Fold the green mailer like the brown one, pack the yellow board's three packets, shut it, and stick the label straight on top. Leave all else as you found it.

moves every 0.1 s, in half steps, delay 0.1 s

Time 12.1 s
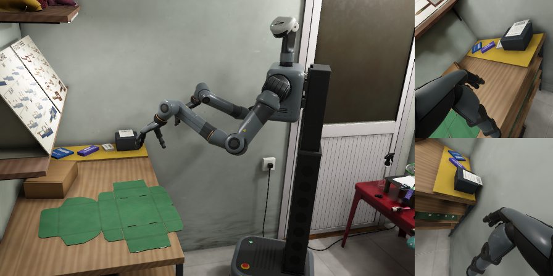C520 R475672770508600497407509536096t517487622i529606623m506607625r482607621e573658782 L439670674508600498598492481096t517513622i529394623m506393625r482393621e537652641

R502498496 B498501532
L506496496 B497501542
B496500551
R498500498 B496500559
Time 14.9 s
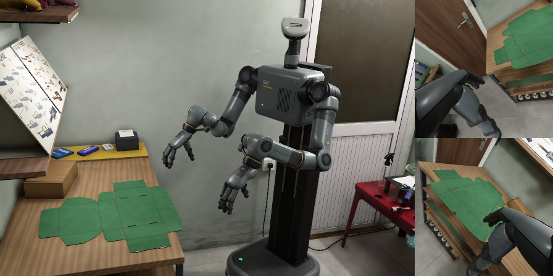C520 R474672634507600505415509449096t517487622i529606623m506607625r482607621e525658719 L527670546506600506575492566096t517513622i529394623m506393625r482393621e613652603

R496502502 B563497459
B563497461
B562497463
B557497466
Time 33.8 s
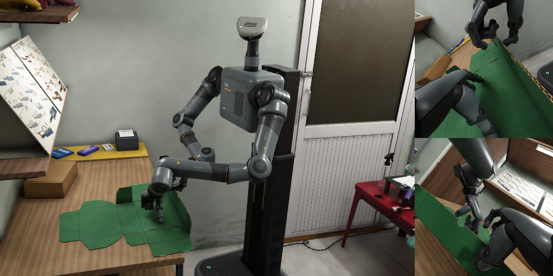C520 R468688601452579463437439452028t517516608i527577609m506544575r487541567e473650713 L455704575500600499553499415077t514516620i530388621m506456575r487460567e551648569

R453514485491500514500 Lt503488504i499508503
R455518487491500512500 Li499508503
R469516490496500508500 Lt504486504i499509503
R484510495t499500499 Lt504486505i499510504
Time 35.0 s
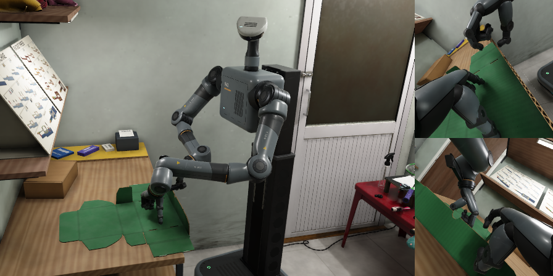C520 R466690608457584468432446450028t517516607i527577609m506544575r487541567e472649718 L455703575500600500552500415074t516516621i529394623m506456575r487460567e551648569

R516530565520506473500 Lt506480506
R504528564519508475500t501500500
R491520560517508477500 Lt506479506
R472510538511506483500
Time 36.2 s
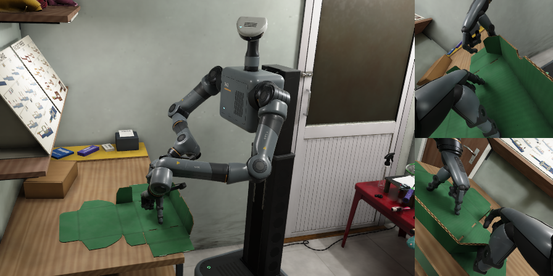C520 R453693618481598489417478448029t517515608i527577609m506544575r487541567e467643727 L455703575500600500552500414072t517514621i529395624m506456575r487460567e551648569

R505494444511500481500e488498437
R519498447513500477500e490498435
R529502452515500475500e498500436
R535508458515500477500 Lt507476505
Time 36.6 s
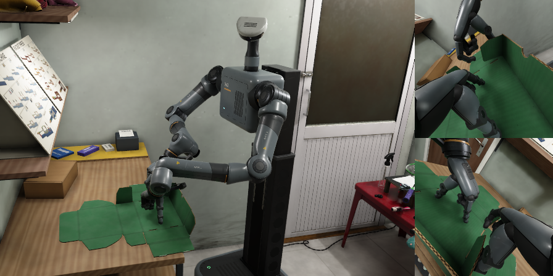C520 R456693608496600497415495447029t517515608i527577609m506544575r487541567e465643714 L455703575500600500552500414072t517514621i529396624m506456575r487460567e551648569

R534510464513500479500 Lt506476505
R521508477509500486500t501501500
Li499511503
hold
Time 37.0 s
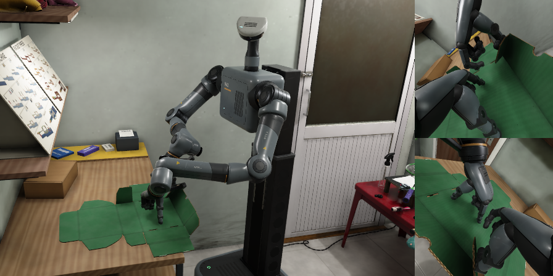C520 R463694602508600505416510447028t517516608i527577609m506544575r487541567e466643704 L455703575500600500552500414071t517514621i529396624m506456575r487460567e551648569

hold
hold
Rt501499500 Li499510502
R494506496 Lt506477505
Lt506478505i499509502
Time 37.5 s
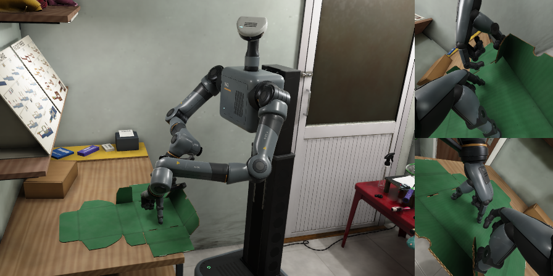C520 R462693602508600505416510447028t517516608i527577609m506544575r487541567e466643704 L455703575500600500552500414071t517514621i529397624m506456575r487460567e551648569

R494506496 Lt506480505
Rt501500501 Li499507502
Lt505481505i499506501
Lt505481505
R493480510496500506500 Li499505501
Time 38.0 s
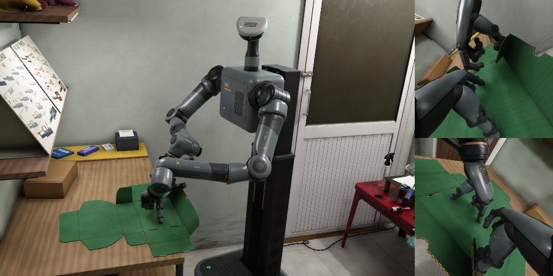C520 R462694602508600505416510447029t518515608i527577609m506544575r487541567e466643703 L455703575500600500552501414071t517514621i529397624m506456575r487460567e551648569

R490448531489498517500 Li499504501
R493446558487494523500t500500499e485488577 Li500503500
R499472580487492521500t499500499e492486602 Li500502500
R503498594487490519500e505484618 Li500501500
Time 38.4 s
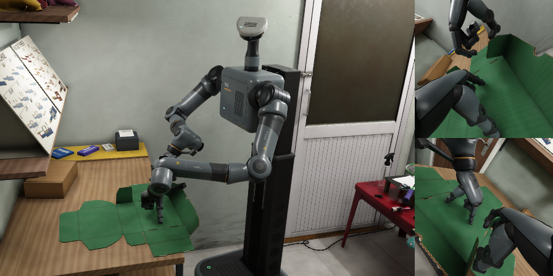C520 R461686609497600499417497445028t518516608i527577609m506544575r487541567e464642713 L455703575500600500552500414071t517514621i529397624m506456575r487460567e551648569

R504512598487490519500e517480627 Li500501500
R503526594487490517500e527476620 Li500500499
R501542584489490515500e532474604 Li500500499
R498562572489492513500e533478582 Li500499499
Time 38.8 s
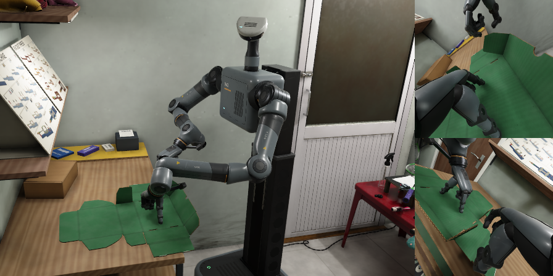C520 R461686629483598487423479440028t517516608i527577609m506544575r487541567e467638738 L455703575500600500552500415071t517513622i529396624m506456575r487460567e551648569

R495578560491492510500 Li500499499
R491586550494492508500 Li500499499
R486586541494494508500 Lt505483504i500498499
R475562523496496506500
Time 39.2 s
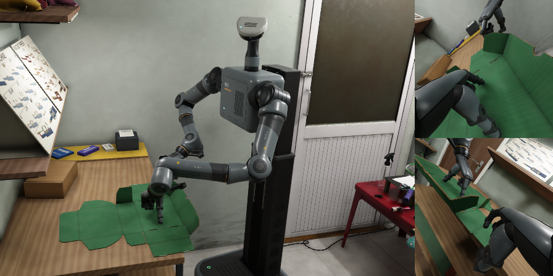C520 R461701643476595479429468438028t517516608i527577609m506544575r487541567e474635752 L455703575500600500552500415071t517513622i529395624m506456575r487460567e551648569

R460528500e492498494
R453500485498500500500e481490489 Lt505484504i500498498
R455484485498502502500
R467458484496500506500i500500501 Li500497498
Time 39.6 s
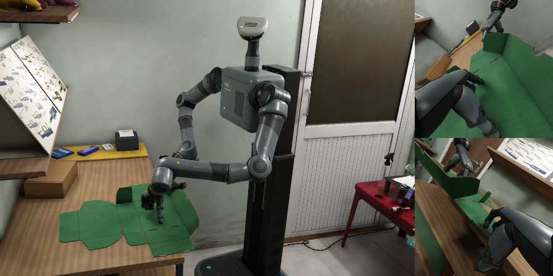C520 R454708645474593476431464437028t517516608i527577608m506544575r487541567e474634753 L456703574500600499552499415071t517513622i529394623m506456575r487460567e551648569

R485432485491500510500
R497420482487500513500
R504422474487500513500e494490504 Li500497498
R508428464489500513500e490498491
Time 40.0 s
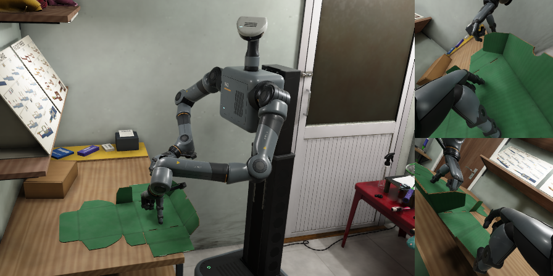C520 R450695642467590470434456440028t517516608i527577609m506544575r487541567e473631755 L456703574500600499552499415071t517512622i529393623m506456575r487460567e551648569

R511430455491500512500e489510479
R513438447492500508500e490520469 Lt505485504i500497498
R516446439494500506500e488528457
R516454431e487532443 Li500497498
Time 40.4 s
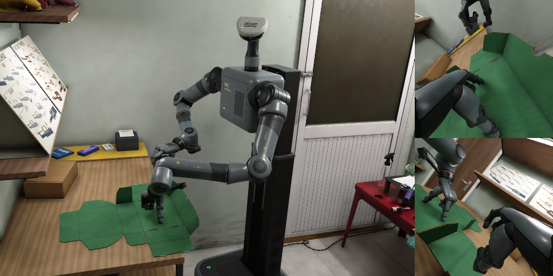C520 R453679633460584464438446444028t517516608i527577609m506544575r487541567e471633751 L456703574500600499552499415071t517512622i529393623m506456575r487460567e551648569

R517464423500500502500e488536429
R519476419e491538421
R521488419e495536418 Lt505486504
R513496441 Li501496498
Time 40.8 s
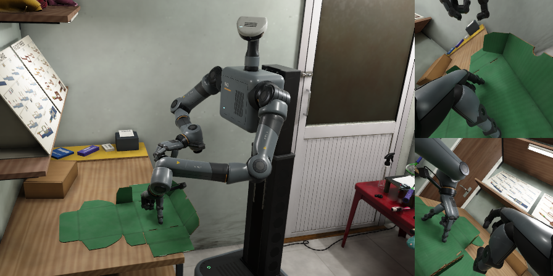C520 R458671618458583462439444444028t517516608i527577609m506544575r487541567e469640736 L456703574500600499552499415071t517512622i529393623m506456575r487460567e551648569

R502500474500500498500
R489500519502500496500
R477498559504500494500
R470490572509500490500e492454574 Lt504487504
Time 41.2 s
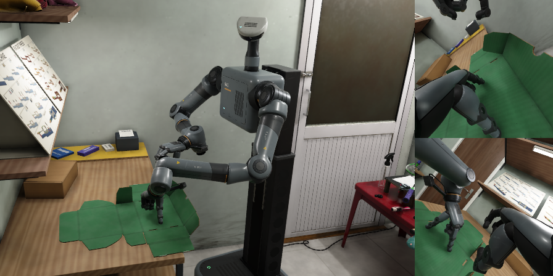C520 R460670612459583463438445444028t517516608i527577609m506544575r487541567e468643730 L456703574500600499552499415071t517512622i529393623m506456575r487460567e551648569

R470480564511500487500e486446563 Lt504488503
R480480539509500488500
R491492514 Lt504488504
Lt504490504
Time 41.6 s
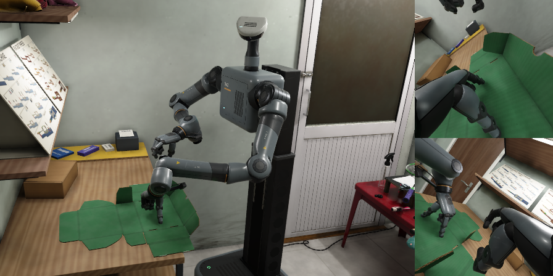C520 R455666626466588468434453441028t517516608i527577609m506544575r487541567e467633744 L456703574500600500552500415071t517512621i529393623m506456575r487460567e551648569

R496504496502500500500 Lt504491503
Li500495497
hold
R495504478502502496500 L506508502
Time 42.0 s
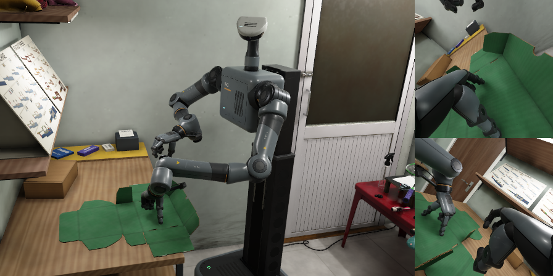C520 R455666626466589469434454440028t517516608i527577609m506544575r487541567e466633744 L455703575500600499552499415072t517514622i529393623m506456575r487460567e551648569

R495508446509502490500 L506468498506496500500t504488503i501497498
R498510424513504487500t500494506i501506506 L499448486508492506500t500487502i499507502
R505508418513504485500t500489513i501512514e478518401 L494456472507486510500t497489498i499513502
R509508422511502487500t500485515i501515515 L492478465507482510500t497490493i499513501
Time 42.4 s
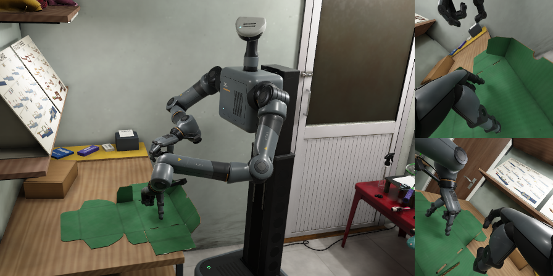C520 R454668617471592474431461439029t517515609i527578610m506544575r487541567e464637732 L456698574499600502554502416060t520503624i529395624m506456575r487460567e553648567

R506508426511502487500t499482510i501516509 L488490459505480512500t498490488i499510499
R502512432511504487500t500484503i501514502 L486498457505478512500t499489486i499509494
R502518438511504489500t500488499i501510499 L486500457505478512500t500497493i499512487
R503524450509504490500i501507499 L488498459505480512500t500497494i499512485
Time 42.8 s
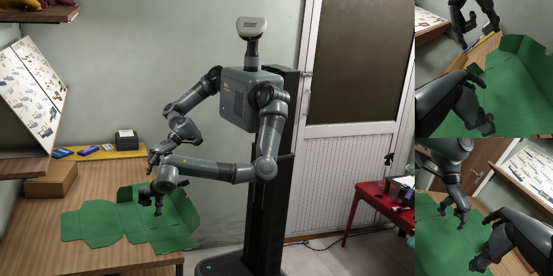C520 R456670601480597483426474438060t516495623i528599625m506544575r487541567e462640712 L453694565490599505565511425038t517488614i527411624m506456575r487460567e556648567

R502528460507504490500t500496499e505500452 L488498457505480512500t501497499i500505499m500500499
R502534470504504492500e504500464 L488498459505480514500t501487496i499509502m500500497r500500497
R501538476504502492500 L486498459505478514500t500500501i500500498m500501500r500500501
R501540480504502492500 L486498459505478512500t500496500i500506494m500500499r500500499
